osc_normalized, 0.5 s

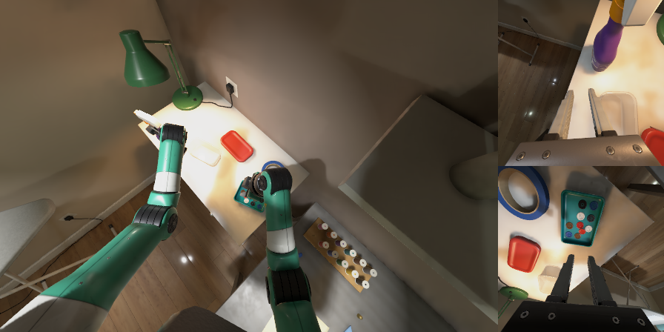R 374 92 128, -1 35 -94, -100 -6 -1, 26. L 400 426 106, 1 43 -90, 100 1 1, 28. Base. Camera 251 22 737, 33 14 -93, 40 -92 0

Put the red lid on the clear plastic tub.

[0.000, 0.000, 0.000, 0.000, 0.000, 0.000, 0.34, 0.000, 0.000, 0.000, 0.000, 0.000, 0.000, 0.29, 0.038, 0.010, -0.307]
